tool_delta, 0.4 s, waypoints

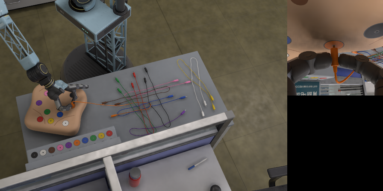R -295 1707 857, 57 79 -24, 49 -9 87, 8, tips 0 -17 159, 30 123 158, 0 14 161, -30 123 158. Base. Camera 1811, 5 88 48, 100 -6 0

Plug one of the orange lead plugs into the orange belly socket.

R501500501500500500492t500518488i500491507m500472480r500492507
